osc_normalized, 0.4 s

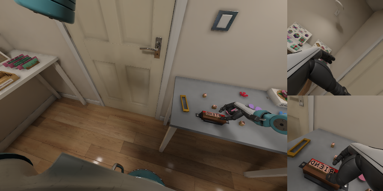R 527 -315 60, 1 45 -89, 100 0 1, 17, tips 15 25 124, 15 69 125, 7 44 65. L 451 367 542, 93 35 -10, 35 -94 0, 96, tips 15 12 123, 21 -106 124, 4 -106 125. Base. Camera 141 20 562, 62 17 -77, 26 -96 0

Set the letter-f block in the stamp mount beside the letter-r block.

[0.005, 0.001, 0.568, 0.031, 0.001, -0.374, 0.53, 0.000, 0.000, 0.000, 0.000, 0.000, 0.000, -0.004, -0.004, 0.030, 0.000, 0.000, 0.000, 0.000, 0.000, 0.000, -1.00, 0.000, 0.000, 0.000, 0.000, 0.000, 0.000, 0.000, 0.000, 0.000, 0.000, 0.000, 0.000]
